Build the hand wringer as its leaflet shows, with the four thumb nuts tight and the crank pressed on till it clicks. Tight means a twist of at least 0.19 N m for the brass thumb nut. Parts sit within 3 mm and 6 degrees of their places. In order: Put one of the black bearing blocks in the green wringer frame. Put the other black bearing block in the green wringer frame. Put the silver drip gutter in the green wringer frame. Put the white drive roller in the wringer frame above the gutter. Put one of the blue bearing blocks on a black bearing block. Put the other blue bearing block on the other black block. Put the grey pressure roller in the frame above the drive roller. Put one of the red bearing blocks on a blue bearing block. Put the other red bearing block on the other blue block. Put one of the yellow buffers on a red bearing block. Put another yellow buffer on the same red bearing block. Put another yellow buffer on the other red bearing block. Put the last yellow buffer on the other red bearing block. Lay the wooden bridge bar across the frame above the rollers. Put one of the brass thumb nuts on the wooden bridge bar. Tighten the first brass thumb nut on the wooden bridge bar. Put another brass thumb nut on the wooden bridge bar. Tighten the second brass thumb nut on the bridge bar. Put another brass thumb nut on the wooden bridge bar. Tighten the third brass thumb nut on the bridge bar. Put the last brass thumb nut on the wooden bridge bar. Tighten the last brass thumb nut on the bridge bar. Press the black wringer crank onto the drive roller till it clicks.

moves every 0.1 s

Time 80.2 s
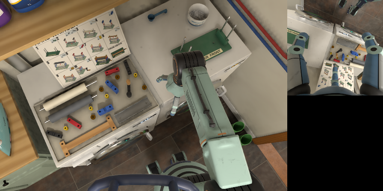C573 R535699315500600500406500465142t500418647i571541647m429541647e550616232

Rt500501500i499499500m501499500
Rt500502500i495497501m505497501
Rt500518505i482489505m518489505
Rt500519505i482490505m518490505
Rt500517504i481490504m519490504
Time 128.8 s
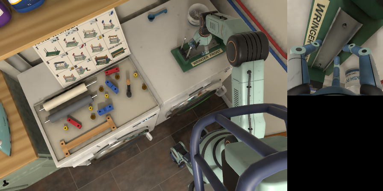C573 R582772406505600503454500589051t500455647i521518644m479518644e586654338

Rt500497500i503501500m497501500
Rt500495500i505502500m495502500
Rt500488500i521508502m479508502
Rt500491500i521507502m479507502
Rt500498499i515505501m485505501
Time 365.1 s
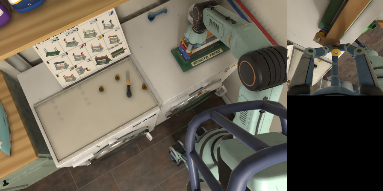C573 R561732385500600501554501416020t500484645i517508645m483510645e582629310

R500499499500497499500t500496500i503502500m497502500
R500499499500478499500
R500500499500458500500
R500500500500449500500t500497500i502502500
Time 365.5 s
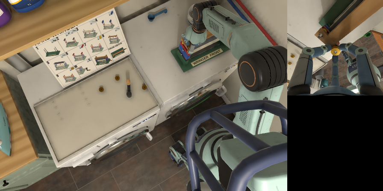C573 R561731384500600501578500438027t500480645i520510645m480511645e582629309

R500500500500446500500t500496501i502502501m498501501
R500500500500446500500t500496501
R500500500500446500500t500497501
R500500500500446500500i501501500
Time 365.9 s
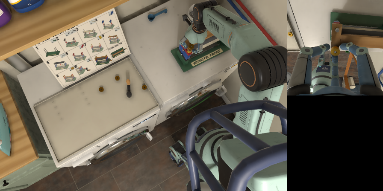C573 R561731384500600501599500514032t500476646i522512646m479512646e582629309

R500500500500446500500
R500500500500447500500
R500500500500446500500
R500500500500446499500
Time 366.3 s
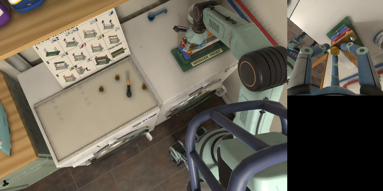C573 R561731384500600500558500582034t500475646i522512646m479512646e582629309

R500500500500447499500
R500500500500446500500
R500500501500445500500
R500500500500446500500
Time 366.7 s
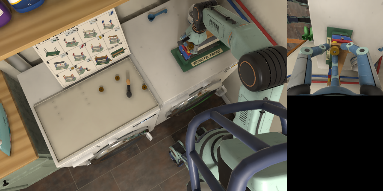C573 R561731384500600501481499598034t500475646i522512646m479512646e582629309

R500501500500446500500
R500500500500447500500
R500500500500446500500
R500500500500446499500
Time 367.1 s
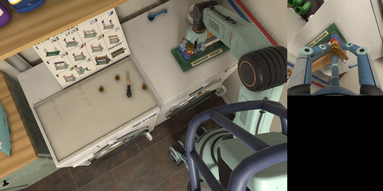C573 R561731384500600500416499554034t500475646i522512646m479512646e582629309

R500500500500446499500
R500500500500446500500
R500500500500446500500
R500500500500446500500
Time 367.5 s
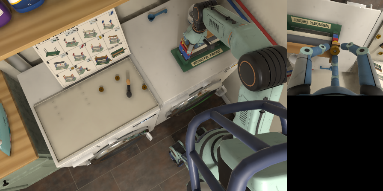C573 R561731384500600500403500476034t500475646i522513646m479512646e582629309

R500500500500445500500
R500500500500446500500
R500500500501447500500
R500500500501447500500
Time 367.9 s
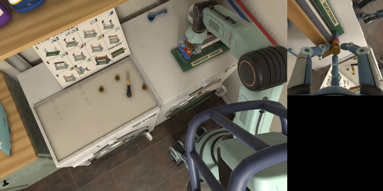C573 R561731384500600500442500418034t500475646i522513646m479512646e582629309

R500500500500450500500
R500500500500469500500
hold
R500500500500498500500
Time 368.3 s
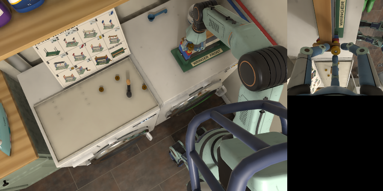C573 R561731384500600500497500400034t500475646i522512646m479512646e582629309

hold
hold
Rt500505500i495498500m505497500
R501500500t500503500i498499499m502499499
